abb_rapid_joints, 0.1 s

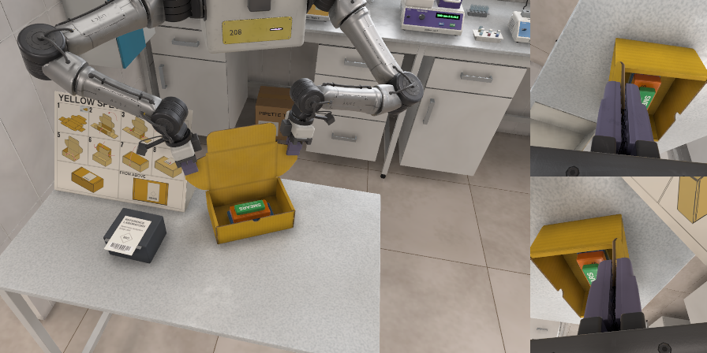R joints 84 61 -110 124 75 -60 -29, 396 -251 990, 3 18 -98, -100 -8 -5, 2. L joints 49 28 -72 122 56 -95 -4, 377 43 991, 5 -17 -98, 100 5 5, 3. Torso joints 453. Base. Camera 1256 -259 1758, -70 18 -69, 22 97 2
T_ROB_R: MoveAbsJ [83.6,61.4,-110.4,124.4,74.8,-60.5,-29.1], vmax, fine, tool0;
T_ROB_R: g_MoveTo 2.3;
T_ROB_L: MoveAbsJ [49.3,28.5,-72.0,122.3,55.6,-94.7,-4.2], vmax, fine, tool0;
T_ROB_L: g_MoveTo 2.8;
Set_torso [453.0];
Set_base [0.0,0.0,0.0];

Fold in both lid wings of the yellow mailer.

T_ROB_R: MoveAbsJ [83.7,61.3,-110.4,124.2,75.0,-60.5,-29.7], vmax, fine, tool0;
T_ROB_R: g_MoveTo 0.4;
T_ROB_L: MoveAbsJ [49.4,28.4,-72.0,122.1,55.8,-94.6,-4.7], vmax, fine, tool0;
T_ROB_L: g_MoveTo 0.0;
Set_base [0.0,-0.1,0.0];
